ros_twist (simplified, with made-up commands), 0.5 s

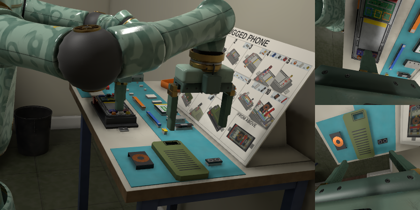R 528 -386 111, 1 0 -100, 100 1 1, 110. L 436 -101 47, 0 -1 -100, 100 2 0, 0. Base. Camera 167 -1055 403, 35 88 -33, 94 -34 10

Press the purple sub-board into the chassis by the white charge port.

right_twist: {linear: {x: 0.000, y: 0.000, z: 0.000}, angular: {x: 0.00, y: 0.00, z: 0.00}}
right_gripper: {position: 0.110}
left_twist: {linear: {x: 0.000, y: 0.000, z: -0.022}, angular: {x: 0.00, y: 0.00, z: 0.00}}
left_gripper: {position: 0.000}
cmd_vel: {linear: {x: 0.000, y: 0.000}, angular: {z: 0.000}}
